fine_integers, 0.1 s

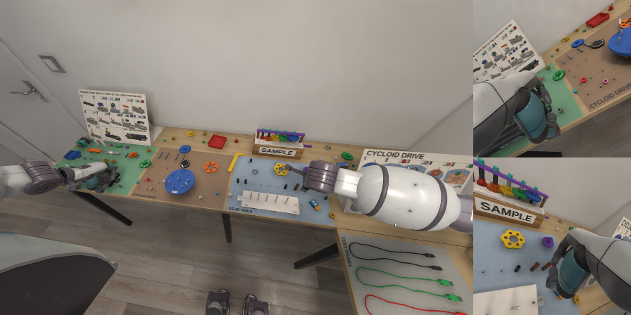R 521 -239 101, 0 -1 -100, 86 -51 0, 0, tips 24 44 133, 27 72 135, 9 56 78. L 417 658 65, 0 1 -100, -100 -1 0, 13, tips 24 -35 133, 26 -82 135, 8 -54 93. Base. Head 9 50. Camera 123 11 711, 64 10 -76, 15 -99 0
52093,-23935,10062,27291,15463,-59,0,2435,4406,13258,2704,7164,13496,859,5599,7841,41712,65833,6468,-22234,22096,43,1326,2404,-3458,13286,2595,-8210,13497,843,-5437,9277,0,0,0,1489,8694

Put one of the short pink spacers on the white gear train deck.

50256,-19203,10015,25948,17724,-83,0,2526,4920,13055,2813,6576,13216,861,5552,7875,41712,65809,6428,-22235,22102,45,1332,2396,-3537,13231,2595,-8218,13494,843,-5439,9289,4,-4,-2,1492,8694
